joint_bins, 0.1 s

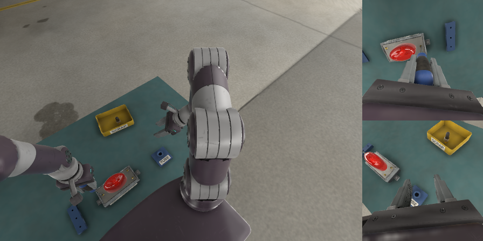R joints 41 12 59 99 83 47 14, 385 -256 178, 51 52 -69, 72 -70 0, 50. L joints -20 12 36 109 -5 25 2, 351 88 193, -2 4 -100, 38 92 3, 30. Torso joints 872. Base. Camera -4 -49 858, 43 -38 -82, -66 -75 0

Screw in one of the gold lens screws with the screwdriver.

128 128 128 128 128 128 128 137 128 128 129 128 130 127 171 57 128 128 128 128
